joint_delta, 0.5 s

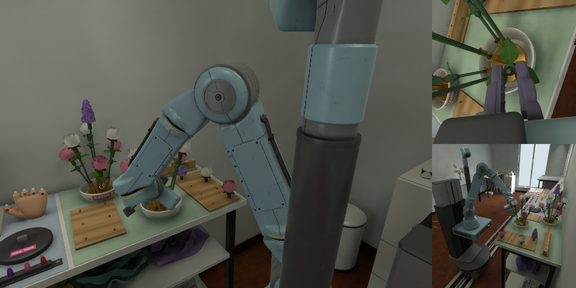R joints -40 18 -6 125 -93 69 146, 487 105 124, 58 -62 -53, -81 -42 -41, 13. Torso joints 357. Base. Camera -179 392 534, 76 -55 -35, -59 -81 0

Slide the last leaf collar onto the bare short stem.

R501501500496501500496515 B500500500
